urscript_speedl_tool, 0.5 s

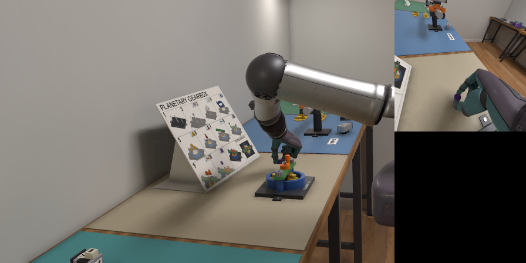R 237 424 1552, -20 91 37, 89 0 46, 6, tips 15 30 125, 16 59 126, 6 44 67, -9 41 59, -21 40 54. Camera 467, -2 20 98, 100 8 0

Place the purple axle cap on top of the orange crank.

speedl(in_tool([0.005, -0.002, -0.023, 0.00, 0.00, 0.00]), a=5)
rq_move(255)
set_thumb([0.000, 0.000, 0.000])
set_index([0.000, 0.000, 0.000])
set_middle([0.000, 0.000, 0.002])
set_ring([0.000, 0.000, 0.000])
set_little([0.000, 0.000, 0.000])
